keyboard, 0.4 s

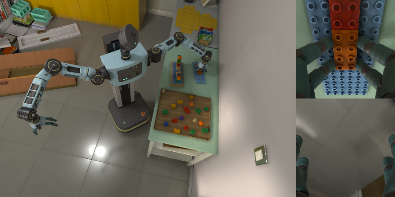R -620 1131 383, 0 100 0, 88 0 47, 112, tips 19 -66 131, 19 66 131, -19 66 131, -19 -66 131. L 577 1332 1045, -1 100 -1, 100 1 0, 25, tips 19 20 130, 19 -21 130, -19 -20 130, -19 20 130. Base. Camera 1358, 5 88 48, 100 -5 0

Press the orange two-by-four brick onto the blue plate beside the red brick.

R> d1 L> d1 r5 z10 thumb 0 27 9 index 0 -35 14 middle 0 -35 15 ring 0 36 15
